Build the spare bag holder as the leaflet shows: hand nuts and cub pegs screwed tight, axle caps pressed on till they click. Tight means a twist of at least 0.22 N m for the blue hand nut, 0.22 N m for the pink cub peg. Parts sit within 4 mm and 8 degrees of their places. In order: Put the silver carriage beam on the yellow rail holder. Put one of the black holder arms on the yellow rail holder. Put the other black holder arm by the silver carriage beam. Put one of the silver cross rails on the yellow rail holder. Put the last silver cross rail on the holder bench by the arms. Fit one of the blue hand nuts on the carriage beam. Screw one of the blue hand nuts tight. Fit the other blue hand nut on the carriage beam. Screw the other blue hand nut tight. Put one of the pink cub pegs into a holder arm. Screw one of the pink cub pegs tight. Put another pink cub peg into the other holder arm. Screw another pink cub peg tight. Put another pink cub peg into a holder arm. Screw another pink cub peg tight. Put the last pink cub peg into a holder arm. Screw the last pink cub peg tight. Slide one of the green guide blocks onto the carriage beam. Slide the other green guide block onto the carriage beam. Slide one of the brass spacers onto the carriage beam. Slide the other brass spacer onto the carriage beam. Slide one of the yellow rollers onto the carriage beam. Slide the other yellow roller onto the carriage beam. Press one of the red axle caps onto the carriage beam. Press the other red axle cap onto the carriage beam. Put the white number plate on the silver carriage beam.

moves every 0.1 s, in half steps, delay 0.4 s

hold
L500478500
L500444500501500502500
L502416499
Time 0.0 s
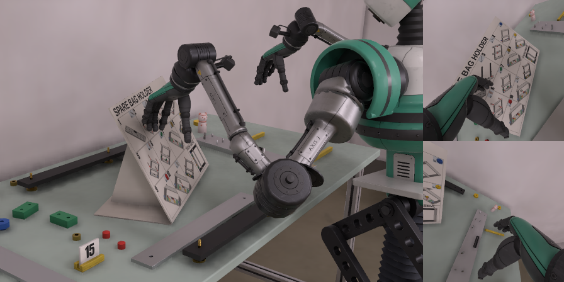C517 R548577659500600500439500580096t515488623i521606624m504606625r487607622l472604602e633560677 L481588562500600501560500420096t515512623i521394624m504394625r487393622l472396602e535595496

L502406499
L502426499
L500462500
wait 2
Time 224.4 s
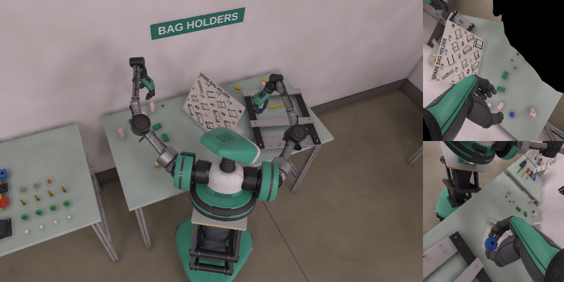C553 R594842563515598509416517449024t515528624i524567625m505567625r490542556l478541551e629818502 L426821568455589504411455507044t515483625i521424625m504424625r488423622l473421609e432801497

R518584467499432501500e503496497
R520588466500432500500t503525491m501488495e510512499
R520588466500434500500e514520497
R515588473500446500500e513528499
R510578482500462500500e507526501
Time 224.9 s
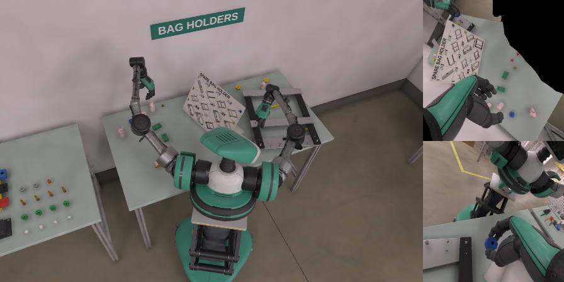C553 R599863555500600500460500409024t515527624i524567625m505567625r490542556l478541551e629816501 L426821568455589504411455507044t515483625i521424625m504424625r488423622l473421609e432801497

R506564489499478499500e500520503
R501546496
R500526500
R500516500
R500508500
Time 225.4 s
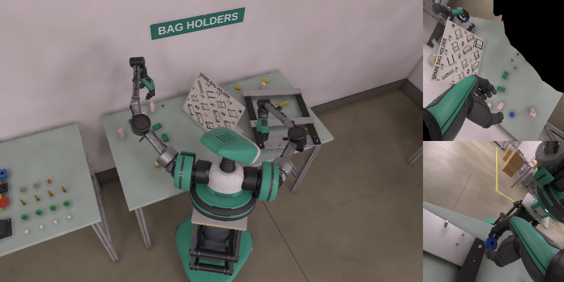C553 R604887548500600500511500401025t515527624i524567625m507567625r490542556l478541551e632822501 L426821568455589504411455507044t515483625i521424625m504424625r488423622l473421609e432801497

hold
hold
hold
R499504499
R499508499501500499500
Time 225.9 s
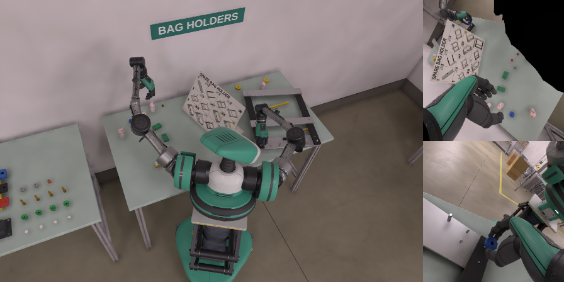C553 R604893548500600500513500401025t515527624i524567625m507567625r490542556l478541551e631824501 L426821568455589504411455507044t515483625i521424625m504424625r488423622l473421609e432801497

R499510499
R499508499
R501506499
R501506499
R500506500
R500506500
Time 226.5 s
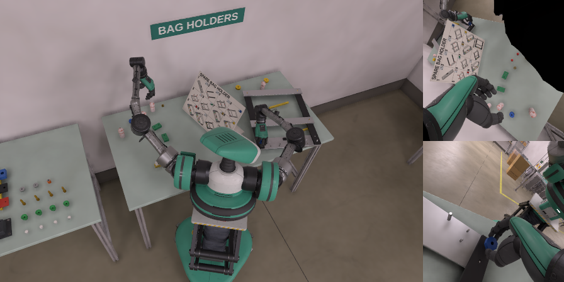C553 R603894548501600500513500401025t515527624i524567625m507567625r490542556l478541551e631825501 L426821568455589504411455507044t515483625i521424625m504424625r488423622l473421609e432801497

R500504500
hold
hold
hold
R500504497501500501500
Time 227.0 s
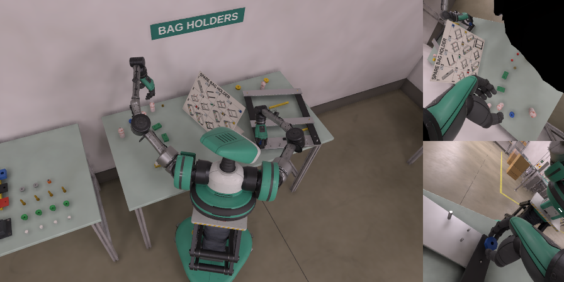C553 R603896548501600500513500401025t515527624i524567625m507567625r490542556l478541551e631826501 L426821568455589504411455507044t515483625i521424625m504424625r488423622l473421609e432801497

R500508497500504503500
R501506499500522503500
R500504500499546501500t503527491
R500504500500576500500t504528490e525508483
R501504499500598500500
R501504499500608500500e554506457
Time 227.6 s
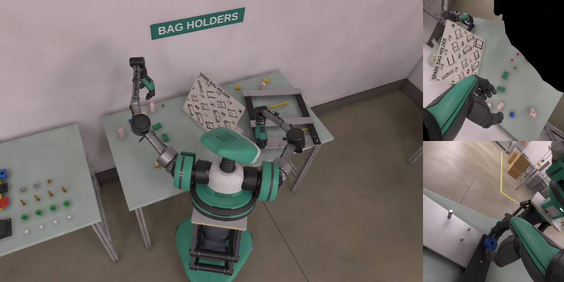C553 R603897547500600501512501401025t515527624i524566625m507567625r490542556l478541551e632826501 L426821568455589504411455507044t515483625i521424625m504424625r488423622l473421609e432801497

R501504499501610501500
R500504497501612501500e566496433
R501504496501612501500
R500504497499612501500
R500502497499610501500e555492414
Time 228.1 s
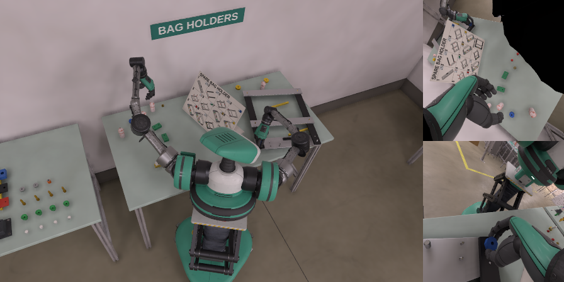C553 R603897547500600500449501414025t515527624i524566625m507567625r490542556l478541551e639828496 L426821568455589504411455507044t515483625i521424625m504424625r488423622l473421609e432801498

R500502497501610501500
R500504497501610501500
R499504496501600501500e528488432
R499504496500588500500t506528490i497485495
R499502496500574503500
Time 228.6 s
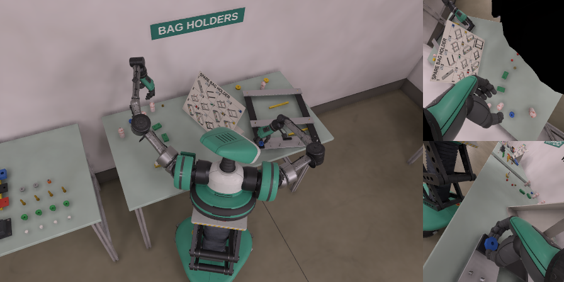C553 R603897547501600500400501494025t514527624i524566625m507567625r490542556l478541551e655827477 L426821568455589504411455507044t515483625i521424625m504424625r488423622l473421609e432801498

R499502496500552503500
R499502496501532501500t507529489m499487495
hold
hold
hold
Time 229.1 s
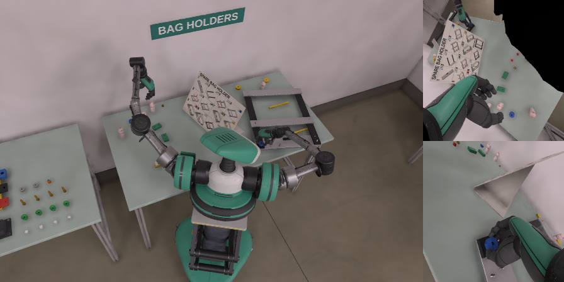C553 R603897547500600500427500569025t514527624i524566625m507567625r490542556l478541551e661824462 L426821568455589504411455507044t515483625i521424625m504424625r488423622l473421609e432801497

R499502499499498499500t505520494i498489497m500491497e501510499
R499502499499496499500t501505499i500497499m500498499e500514503
R500502497499496501500t500499500i500501500m500501500e501512499
R500502497499494501500t500499500i500501500m500501500e501508499
R500502497500476500500t500498500i500502500m500502500
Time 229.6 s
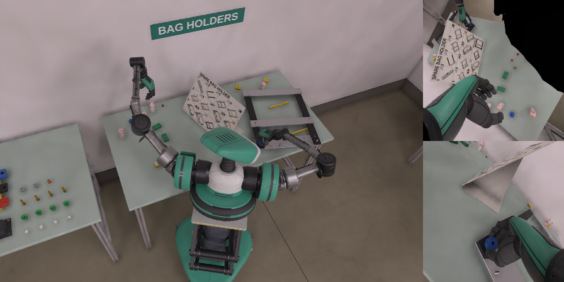C553 R603897547500600501438499578025t515527624i523567625m506567625r490542556l478541551e662824461 L426821568455589504411455507044t515483625i521424625m504424625r488423622l473421609e432801497

R501504499499454499500t500498500i500502500m500502500
R501500501499428499500t500492500i500507500m500506500r500499502l500499501
R501500501500410500500t500493500m501507500r501497503l501497503
R499498501501396501500i500503500m501504500r500499506l501498505
R499498501501388501500i500501500r500499504
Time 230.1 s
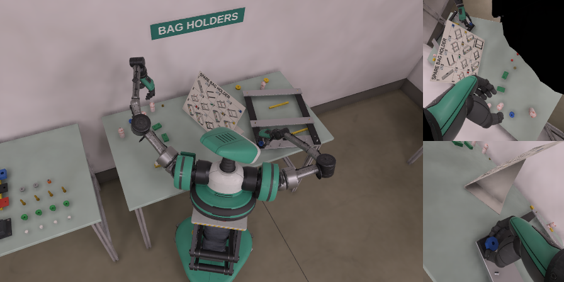C553 R603898547500600500431500573030t514525624i524569625m506570625r490542556l478541551e662826461 L426821568455589504411455507044t515483625i521424625m504424625r488423622l473421609e432801498

R499498501500384500500r500500503l500500502e451510589
R501500501500384500500r500500502l500500502
R501500501500384500500r500500502e434504589
R501500501499384499500r500500502
R499500501500382497500r500500502l501500502e430494571
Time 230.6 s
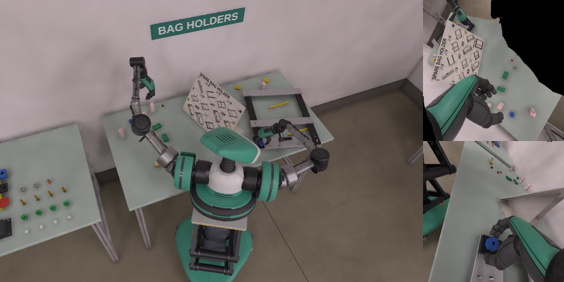C553 R604898547500600501400500492043t514518624i524575625m506576625r490540562l479539556e654830479 L426820568455589504411455507044t515483625i521424625m504424625r488423622l473421609e432801498

R499500501500384497500r500500502
R501498501500410497500
R503498500500446497500l500500501
R503500500501474496500
hold
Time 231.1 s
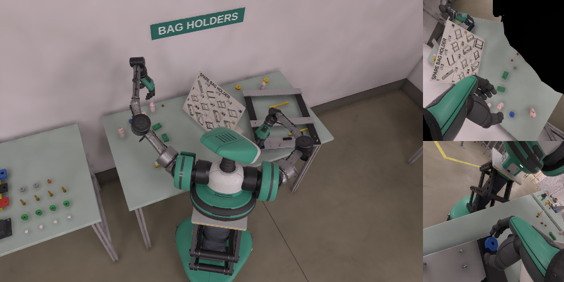C553 R603898547498600501455500411043t514517624i524576625m507576625r490540565l479539558e638831497 L426821568455589504411455507044t515483625i521424625m504424625r488423622l473421609e432801498

hold
hold
hold
R503500500
hold
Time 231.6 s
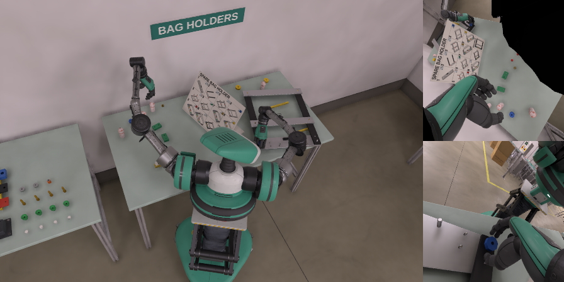C553 R603898547499600501489501401043t514517624i524576625m507576625r490540566l479539560e635830500 L426820568455589504411455507044t515483625i521424625m504424625r488423622l473421609e432801498

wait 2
Rt501504500i500497500m500497500
Rt501509500i500491500m500491500
Rt501511500i500489500m500489500
Rt500501500i500501500m500499500
Rt501510498i499497499m500496498r500500499l500500499
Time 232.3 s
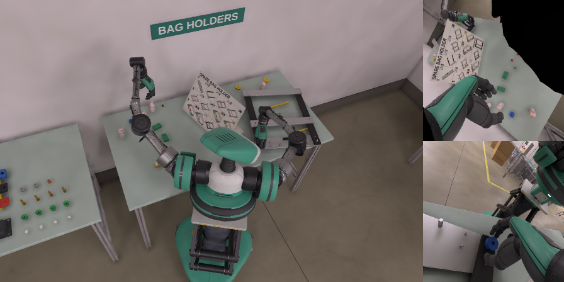C553 R604898547500600501489501401043t514517624i524576625m507576625r490540566l479539560e635830500 L426821568455589504411455507044t515483625i521424625m504424625r488423622l473421609e432801498

Rt502524492i498490497m499490495r500500497l501500497
Rt504536485i498482495m499483493
Rr500500497l501501497
R500498497500506500500t504534485i498482494m500482493r500500497l501500497
R500498497500526500500l500500498e508498494
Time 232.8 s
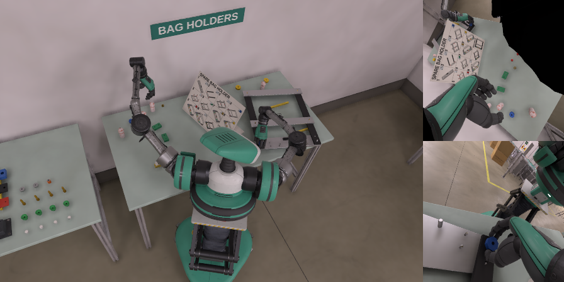C553 R604898547500600501489501401029t515525624i523570625m507569625r490540566l479539559e635830500 L426821568455589504411455507044t515483625i521424625m504424625r488423622l473421609e432801498

R501498499500554500500r500500497l500500498
R503498497500584500500t504533486i498483495m499483494l500500498e539504469
R501500496501606501500t504532487r500501497l500501498
R500500497501618501500t505531488i498484496m499484494e569498430
R500500497500620503500t505529489i498486496m499485494l500501499
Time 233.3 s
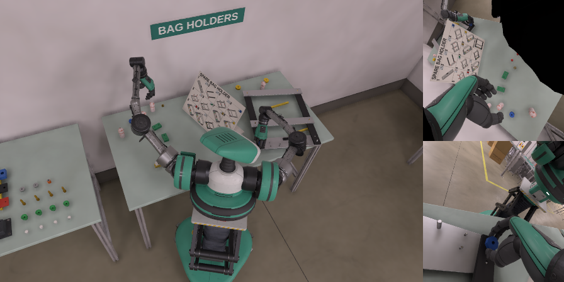C553 R604898548500600501482501402025t515528623i524568625m507568624r490540561l479539555e635830499 L426821568455589504411455507044t515483625i521424625m504424625r488423622l473421609e432801498

R501500499499620501500t505527490i498487496m499486495r500501499l500501499e565490415
R501500499500620500500t505526491m499487495
R500500497501620501500t505525491i498488496r499501499l500501499
R500500497501616501500t505524492r499501499
R501500499501604501500e528486429
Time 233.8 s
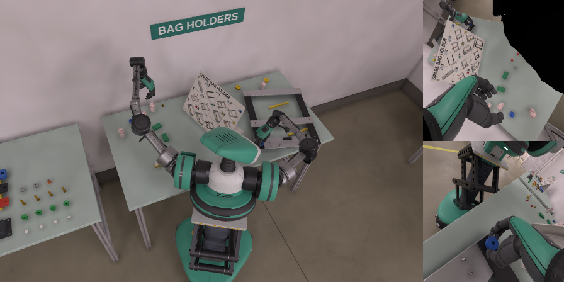C553 R604898547500600500408501461025t514528624i524567625m507568625r490541557l479540552e652830482 L426821568455589504411455507044t515483625i521424625m504424625r488423622l473421609e432801497

R501500499501592501500t505526490i497486496r500501499
R499498499501576501500t505527490m499486495
R499498499501552501500t504528489i497485495
R499498499501528501500t505530488i498484495m500485494
Ri498483495
